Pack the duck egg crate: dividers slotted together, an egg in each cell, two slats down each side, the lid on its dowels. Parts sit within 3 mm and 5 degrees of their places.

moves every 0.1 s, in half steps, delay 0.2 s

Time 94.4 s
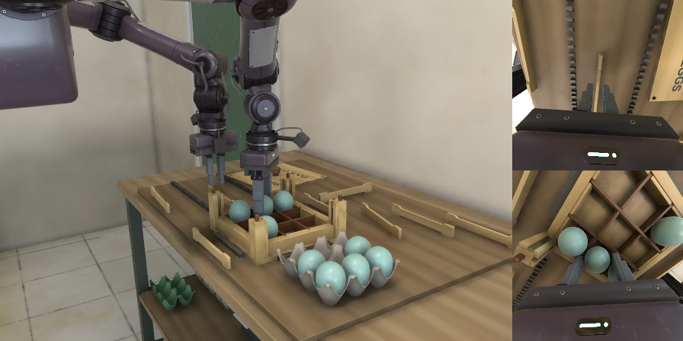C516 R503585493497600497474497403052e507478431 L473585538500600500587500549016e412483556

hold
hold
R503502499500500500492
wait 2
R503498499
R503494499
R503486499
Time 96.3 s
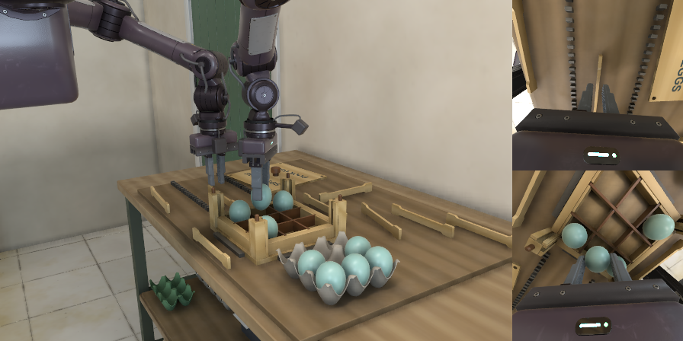C516 R502579493498600498474498403044e508474429 L473585538500600500587500549016e412483556

R501528498
R500524500
R502516501
R503510499501500498510
R501504498501500498508
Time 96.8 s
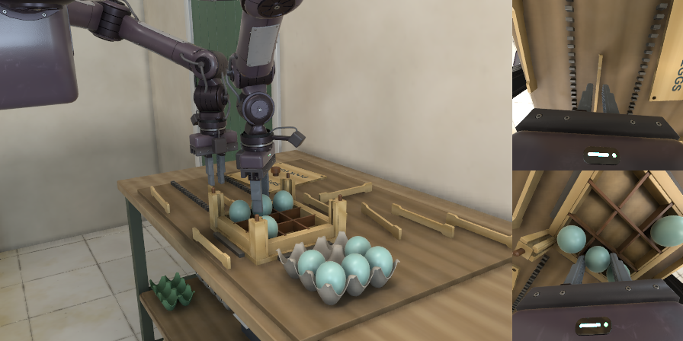C516 R502585493503600504474505404044e509477427 L473585538500600500587500549016e412483556

R501504498
hold
hold
hold
hold
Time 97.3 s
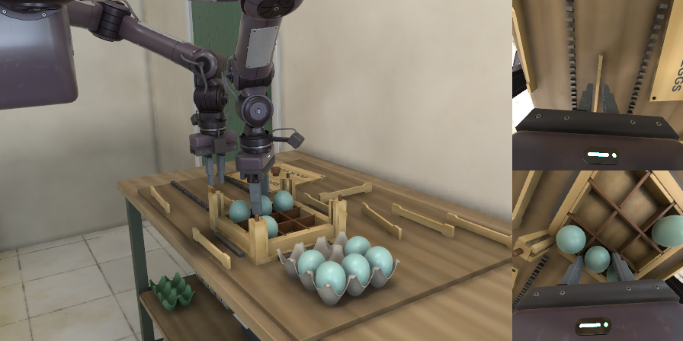C516 R502586493504600505474505404052e509477427 L473585538500600500587500549016e412483556

hold
R503488499
R504470498e501472503
R504452489499502502500
R508444475499508502500
R519460448499516502500
R527484418499526502500
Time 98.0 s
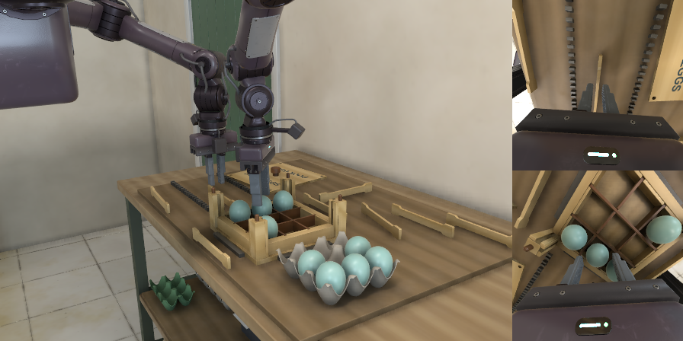C516 R502581492503600505474505404052e510473425 L473585538500600500587500549016e412483556

R534498395499534502500
R540502380498538503500e520488403
R540504375498540503500
R537504376496540502500
R537506376496540502500
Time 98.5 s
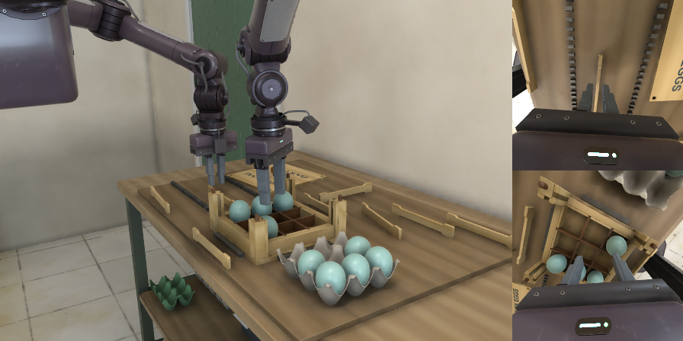C516 R509573468503600503449504414052e517468402 L473585538500600500587500549016e412483556

R538508379499540502500
R536514387499538502500e478498399
R532518401498532503500e475506416
R523516428499522502500e478520439
R515512458499514502500
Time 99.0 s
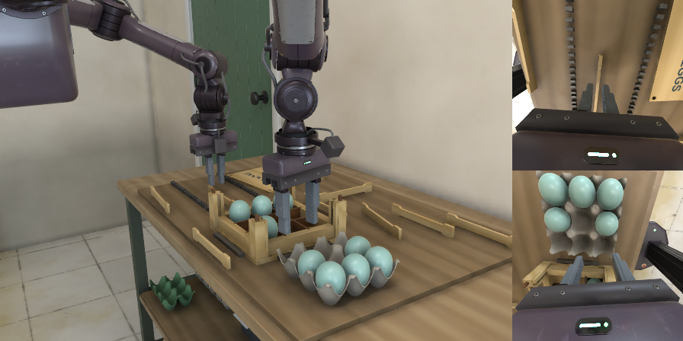C516 R519574435501600501420502439052e514469370 L473585538500600500587500549016e412483556

R510508483499508502500
R505506496
hold
hold
R504514498e502510501 Le493504505
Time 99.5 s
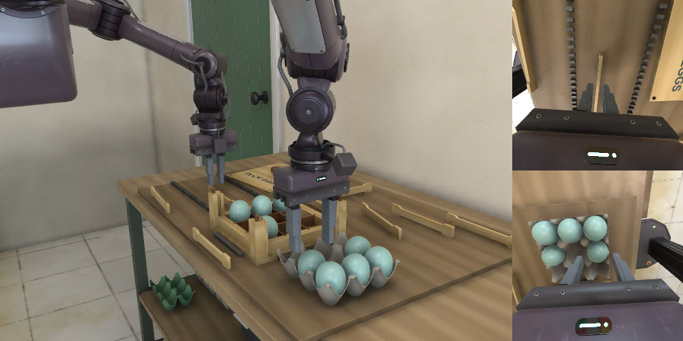C516 R522576424500600500413500450052e510472361 L473585538500600500587500549016e412483556

R504526498
R503534499
R503538502
R503534499
R504522500
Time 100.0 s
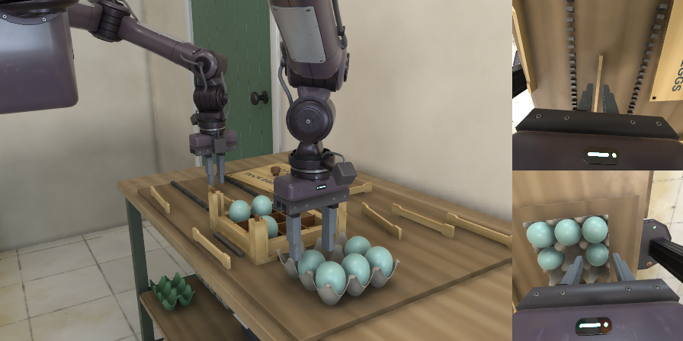C516 R522579424500600500413500450052e510474361 L473585538500600500587500549016e411483556

R503512499
hold
hold
R503502499500500500486
hold
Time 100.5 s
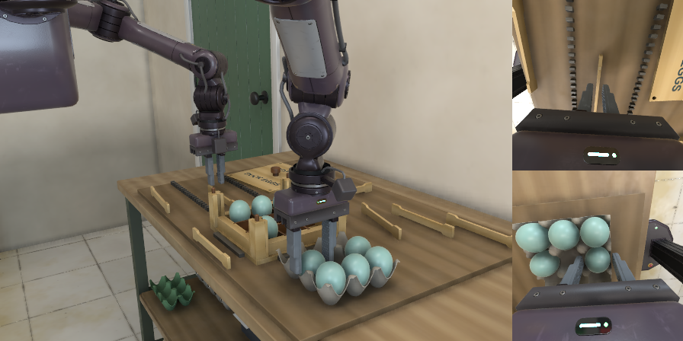C516 R522585424500600500413500450052e511476363 L473585538500600500587500549016e411483556

R503504499
hold
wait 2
R504504500499500502500
R508502502498500503492
R508500502
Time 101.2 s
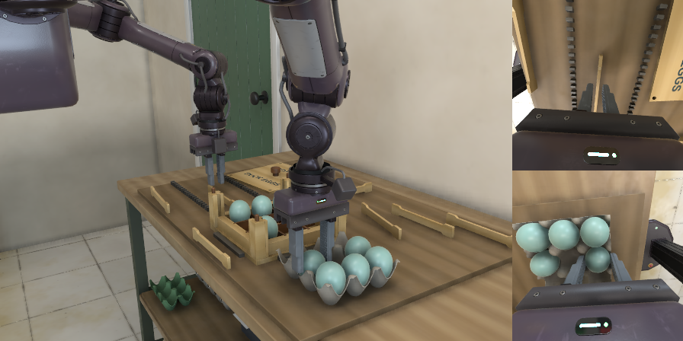C516 R522585424500600500413500450044e511476363 L473585538500600500587500549016e411483556

R506496501
R504494500500500500500
R503488499501500498500
hold
R503486499
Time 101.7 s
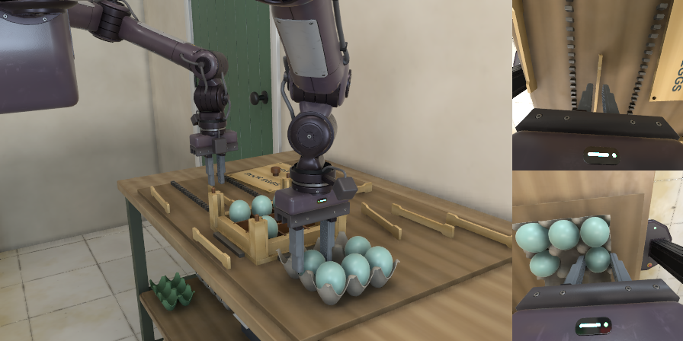C516 R522585424499600499413499450044e511476363 L473585538500600500587500549016e411484556

hold
hold
R501494498502500497500
R497500498504500493500
R494510494503500495500
R496508495
